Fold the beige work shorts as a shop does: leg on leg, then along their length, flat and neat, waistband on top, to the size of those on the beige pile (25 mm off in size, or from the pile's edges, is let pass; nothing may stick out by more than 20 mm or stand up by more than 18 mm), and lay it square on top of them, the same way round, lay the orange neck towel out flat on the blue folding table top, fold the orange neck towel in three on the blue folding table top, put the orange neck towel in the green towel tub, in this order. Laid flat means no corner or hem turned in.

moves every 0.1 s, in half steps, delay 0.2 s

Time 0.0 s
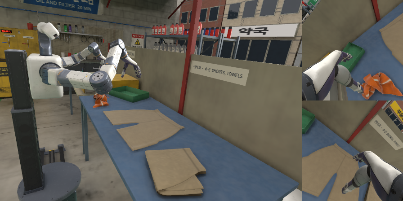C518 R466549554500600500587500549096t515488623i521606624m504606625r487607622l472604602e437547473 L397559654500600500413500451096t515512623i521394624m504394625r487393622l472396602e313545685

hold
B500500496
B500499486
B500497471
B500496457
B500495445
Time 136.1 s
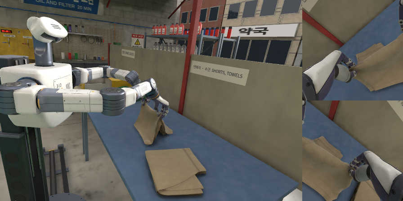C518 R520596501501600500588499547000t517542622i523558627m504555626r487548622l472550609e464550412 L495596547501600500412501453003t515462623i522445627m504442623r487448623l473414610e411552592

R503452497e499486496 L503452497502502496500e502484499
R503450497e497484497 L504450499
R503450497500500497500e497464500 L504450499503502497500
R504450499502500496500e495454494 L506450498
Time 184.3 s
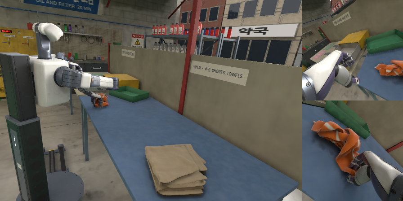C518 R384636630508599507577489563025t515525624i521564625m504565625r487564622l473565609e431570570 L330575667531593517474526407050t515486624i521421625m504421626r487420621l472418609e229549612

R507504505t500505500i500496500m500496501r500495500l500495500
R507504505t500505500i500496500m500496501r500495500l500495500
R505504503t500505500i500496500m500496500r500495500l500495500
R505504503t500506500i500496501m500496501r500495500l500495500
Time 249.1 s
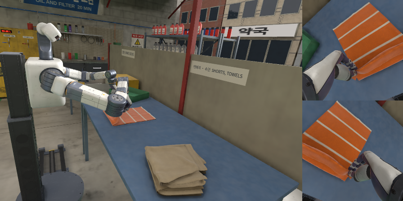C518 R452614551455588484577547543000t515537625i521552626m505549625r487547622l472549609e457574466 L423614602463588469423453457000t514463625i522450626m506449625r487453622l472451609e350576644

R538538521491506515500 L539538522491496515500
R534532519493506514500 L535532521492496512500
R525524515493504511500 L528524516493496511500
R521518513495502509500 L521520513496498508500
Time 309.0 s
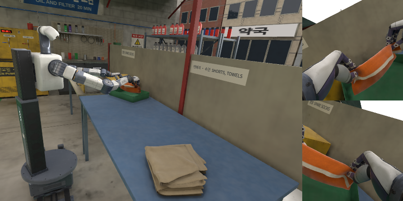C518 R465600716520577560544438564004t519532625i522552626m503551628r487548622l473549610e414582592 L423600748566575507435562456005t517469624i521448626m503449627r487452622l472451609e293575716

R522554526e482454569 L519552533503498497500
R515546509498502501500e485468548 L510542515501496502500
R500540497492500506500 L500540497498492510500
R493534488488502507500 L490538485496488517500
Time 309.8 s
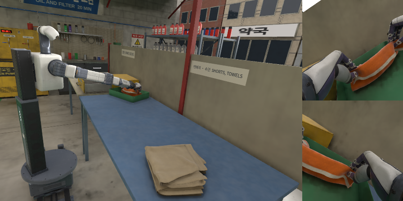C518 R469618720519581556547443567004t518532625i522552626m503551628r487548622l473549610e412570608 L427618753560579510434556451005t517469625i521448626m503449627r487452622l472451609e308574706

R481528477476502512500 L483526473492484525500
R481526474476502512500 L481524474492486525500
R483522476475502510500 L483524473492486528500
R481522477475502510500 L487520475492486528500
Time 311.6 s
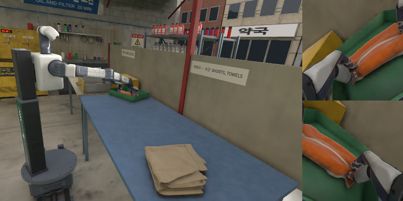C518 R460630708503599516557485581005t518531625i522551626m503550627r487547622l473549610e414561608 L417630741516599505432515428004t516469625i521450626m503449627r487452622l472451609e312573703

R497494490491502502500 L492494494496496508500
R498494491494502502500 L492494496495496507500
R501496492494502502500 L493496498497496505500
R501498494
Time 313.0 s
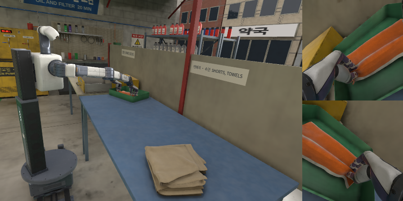C518 R459629705500600508559494581005t518531625i522551626m503550627r487547622l473549610e414559608 L415629739508600502435506425004t516469625i521450626m503450627r487452622l472451609e314571702

R504512502 L501512504498500501500
R504514502498500501500 L501514504
R504514502 L501514504498500501500
R504514502498500501500 L501514504
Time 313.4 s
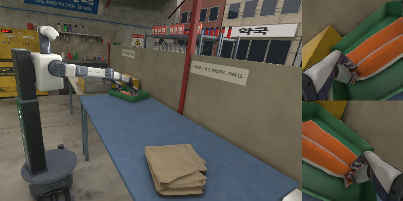C518 R459631705499600507559495580005t518531625i522551626m503550627r487547622l473549610e413560610 L415631739507600500435505424004t516469625i521450626m503450627r487452622l472451609e316572700

R504516502 L501514504498500501500
R506518501 L501514504
R501502502 L501502502
R502500499
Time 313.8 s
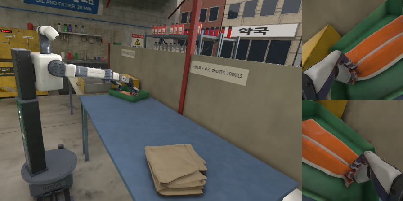C518 R459632706499600507559496581005t518531625i522551626m503550627r487547621l473549610e411562612 L416633740507600500435504425004t516469625i521450626m503450627r487452622l472451609e318572698

hold
hold
hold
hold
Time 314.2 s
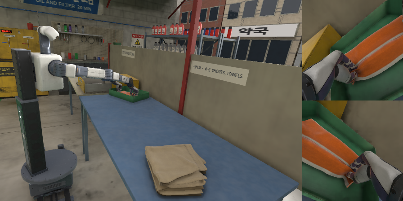C518 R459632706498600506559496581005t518531625i522551626m503550627r487547621l473549610e411562612 L416632740507600499435504424004t516469625i521450626m503450627r487452622l472451609e318572698

hold
R502504499498500501500t502540481 Lt504460482
Rt501535485i497482491m502491494r499504501l498504501 L498504501t503466486i498518492m502509494r500497501l499496501
Rt498513495i499504500m501509499r499515502l497513502 Lt501487496i500496500m501489500r499485502l497484503
R500504497t497487500i500525501m500523500r498531501l499531501 L499504498t499513500i500473502m500473499r499469501l498473502
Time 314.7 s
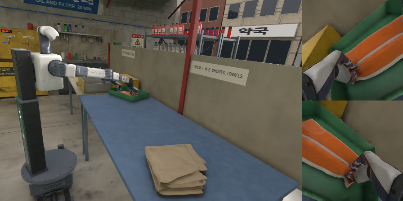C518 R459632706498600506559496581005t518531625i522551626m503550627r487547621l473549610e411562612 L416632740507600500435504424004t516469625i521450626m503450627r487452622l472451609e318572698

Rt496478500i499526500m499528499r499531500l499529499 Lt499522500i500471499m501473499r500471499l500473500
Rt497474500i498522498m500524498r502518498l502520498 Lt499526500i499475497m501480498r502482498
R501502502t498481498i499513498r502508498l502509498 Lt500514499i499485496m501484497r501492498l502489498
Rt500494499i500506499m500505499 Lt500503499i500495499m501488497l502494499
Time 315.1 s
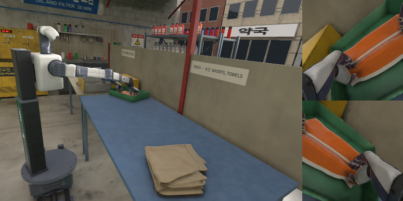C518 R459632705498600506559497581024t517527624i522566627m504567627r486570623l470571612e412562611 L415633740507600500435504424025t516473624i521433628m503431627r486429624l470430612e317572698

Rt500502500i500502500m500500501r500502500 L500500500t500499500i500501501
Rt501505501i500498500r500496500l500496500 Lm500501501
Rt501514500i500492500m500497500r500495500l500495500 Lm499506502
R498502501t501522498i500487499m500494499r500495500l500495500 Lt500493500i500502500m499501502r500502500l500503500
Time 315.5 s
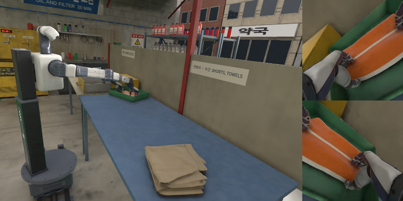C518 R459633705498600506559497581062t515507624i521584625m504584625r487583621l472585610e412562612 L415633740507600500435504424063t515491624i521415625m505410623r487416621l472414610e317572698

Rt501516498m500494499r500495500l500496500 Lt501487499i500505500m500501501
Rt500507499i500493500m500493500r500493500l500493500 L500502500t501483498i500508499m500502500r500503500
Rt499500500m500494500r500492500l500492500 Lt500490499m500503500r500504500l500503499
R500502500t499498501r500493500l500493500 Li500504500m500504500r500506500l500505499
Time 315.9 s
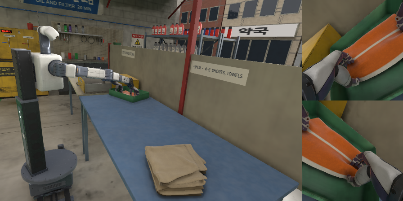C518 R459633705498600506559497581034t516526623i521572624m504579625r487577621l472579610e411562612 L415633740507600500435504424053t515484624i521418625m504413625r487418621l472417610e317572698

Rt500498501i500498500m500497500r500494500l500495500 Lt500501501m500504500r500506500l500505500
Rt500498501m500497500l500496500 L500502500t500502501l500504500
Rr500497500 Lr500503500
R500502500t500499500m500498500r500498500l500498500 Li500501500m500502500r500503500l500502500
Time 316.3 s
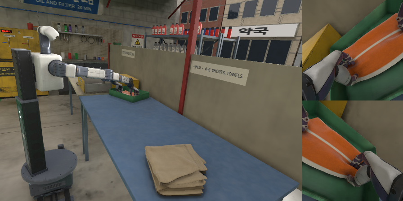C518 R459633705498600506559497581031t515526623i521569625m504574625r487569621l472571610e411563612 L415633740507600500435504424038t515474623i521425625m504417625r487423621l472421609e317572698

Ri500499500r500498500l500498500 L500502500t500501500l500502500
hold
R500502500t500499500
L502504499t500501500
hold
L500502500
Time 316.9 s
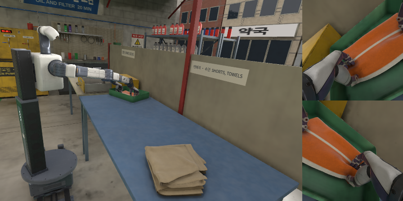C518 R459633705498600506559497581030t515524624i521568625m504571625r487565622l472566610e411563612 L415633740507600500435504425039t515477624i521426625m504419625r487428621l472426609e317572698

hold
R500502500 L500502500
Lt500501500
R499502498 L500502497
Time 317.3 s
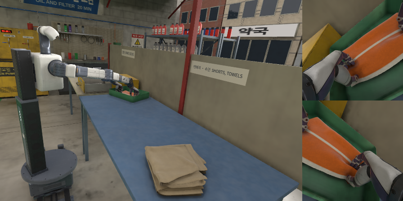C518 R459633705498600506559497581031t515523624i521568625m504571625r487565622l472566610e411563612 L416633740507600500435504424039t515477624i521426625m504420625r487428621l472426609e317572698

hold
R499502498
R499502498 L499502498
R499502498
R499502498 L499502498
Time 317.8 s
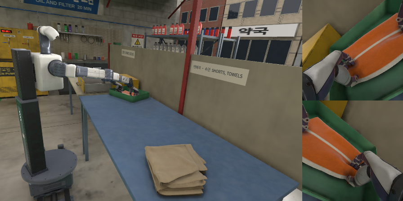C518 R459633705498600506559497581031t515523624i521568625m504571625r487565622l472566610e412562611 L416633739507600500435504424039t515478624i521426625m504420625r487428621l472426609e317573698

L500502497
R499502498
L500502497
R497502500
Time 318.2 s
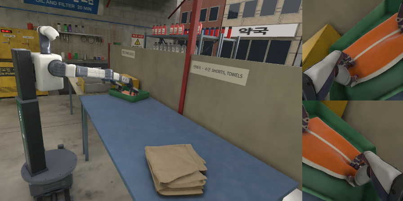C518 R459633705498600506559496581031t515523624i521568625m504571625r487565622l472566610e412562611 L415634739507600500435504424039t515478624i521426625m504420625r487428621l472426609e317573698

R497502500 L499504498
L499504498
R499502498 L499502498
L499502498
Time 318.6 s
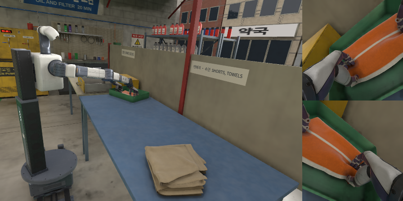C518 R458633705498600506559496581031t515523624i521568625m504571625r487565622l472566610e412562611 L415634738507600500435504425039t515478624i521426625m504420625r487428621l472426609e317573699

R499502498 L500502497
L500502497
R499502498
hold
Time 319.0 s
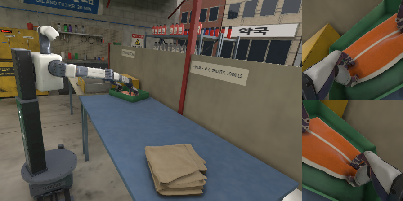C518 R458633704498600506559497581031t515523624i521568625m504571625r487565622l472566610e413562610 L415634738507600500435504424039t515478624i521426625m504420625r487428621l472426609e316573699

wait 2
Rt500497501i500503501m500502501r500503501l500503500 Lt500503501i500498500m500499500r500498500l500498501
Rt499488501i500513501m500511501r500514501l500511501 Lt500509501i500492501m500496500r500492501l500492501
Rt500480501i500522501m500518501r500524501l500523499 Lt500516500i500487500m500492500r500485500l500486500
Rt500481500i500521500m500518500l500521498 Lt500515500i500487500m500492500r500486500l500487499
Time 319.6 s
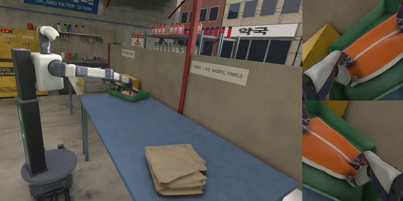C518 R458633704498600506559497581034t515522624i521569626m504572625r487566622l472568610e413561610 L415634738507600500435504424042t515479624i521425625m504419625r487426621l472424610e316573699

Rt500487499i500517498m500515499r500514499l501513498 Lt500513499i500490499m500493500r500491500
Ri500511498m500511498r500510498 Lt500505500i501493500l501497499
Rt500498500r500505499l501503499
Ri500499500l500503499 Lt500499500
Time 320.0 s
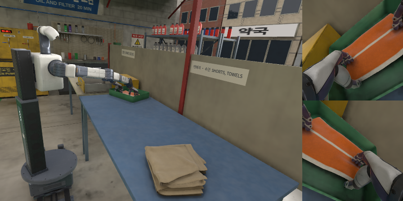C518 R458634704498600506559496581078t515501624i521594625m504593625r487590622l472592608e413561610 L415634738507600500435504424070t515496624i521410625m504410625r487411622l472410609e316573699

Ri500496501m500501500 Lt500499500i500501500
Rm500500501 L500502500
Rm500499501
R498502501m500498501 Li500502500
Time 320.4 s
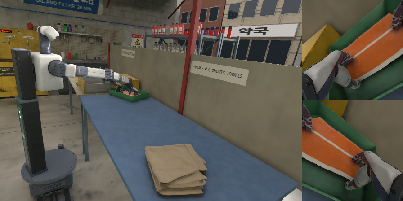C518 R458634704498600506559496581082t515500625i521595625m504598624r487594622l472595607e413562610 L415634738507600500435504424071t515496624i521408625m504410625r487411622l473408608e316573699

Ri500499500m500497501 Lm500500501
Li499502500
Rm500497500 Li499502500
Rm500497500
Li500501500
Rm500497500 Lm500501500
hold
R500498500 L500500500
R500488500 L500490500
R502476499 L500476500
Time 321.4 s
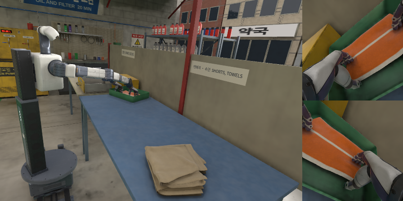C518 R458634704498600506559496581078t515500625i521593625m504593625r487594622l472595607e413562610 L415634738507600500435504424070t515496624i521411625m504410626r487411622l473408608e316573699

R502464499 L500464500m500501499
R500458500m500501500 L500456500
R500452500502500499500 L500450500
R500448500503500497500 L500448500502502499500m500499500
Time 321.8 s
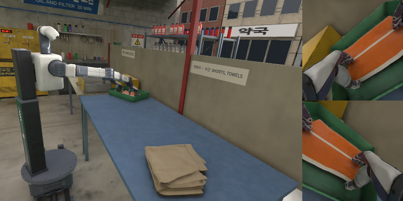C518 R458630704498600506559497581078t515500625i521593625m504592625r487594622l472595607e414559609 L415630738507600500435504425069t515496624i521411625m504411625r487411622l473408608e315571701

R500446497505500496500 L499444498505502496500
R500444497505500496500 L497444500506502495500
R500444497506500495500 L496444501506502495500
R500446497506500495500 L496448501505504496500
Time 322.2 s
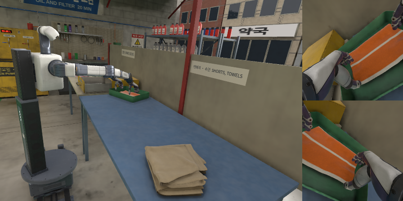C518 R458620704500600508559494581078t515500625i521593625m504593625r487594622l472595607e416553606 L415620738508600501434506425069t515496624i521411625m504411625r487411622l473408608e313567704

R500450497 L497452500505504496500
R500456497504500499500 L497456500
R500464497504500499500 L496462498503502497500
R500470497503498497500 L497468500
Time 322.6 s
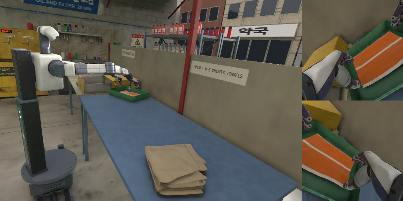C518 R458609704503599511559489580078t515500625i521593625m504593625r487594622l472595607e417547602 L414609738511599505433511427070t515496624i521411625m504410625r487411622l473408608e309562709

R500482497 L497482500502500499500
R500494497502500499500
hold
hold
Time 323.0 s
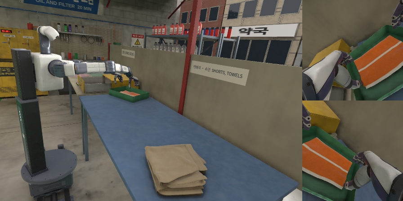C518 R458603703504599513558487580078t515500625i521593625m504593625r487594622l472595607e418544599 L414603738513599506432513427070t515496624i521411625m504410625r487411622l473408608e308560710

Rt500498500i500502500m500503500r500502500l500502499 L499500498t500501500i500499500r500499500
R494496489t500492500i500508500m500509500r500509500l500507497 L492496491502500499500t500512500i500487500m500488500r500488499l500492496
R488492476502500499500r500508500 L483492483i500490501
R484488464502502496500 L476488473502500496500i500493500m500491500r500491500l499493497
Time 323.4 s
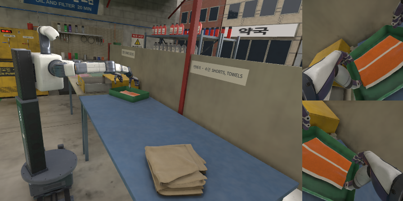C518 R458603703504599514558486580079t515499625i521594625m504594625r487594622l472595607e418544599 L414603738513599506433513427070t515496624i521411625m504410625r487410622l473408608e308560710

R481486458502502496500i500501500 L469486466502500496500i500498500l499494497
R478482454503502495500e511472444 L465484461505500496500t500501500e462506523
R477484449 L464484460505500496500
R476482445505500496500 L463482455505500496500
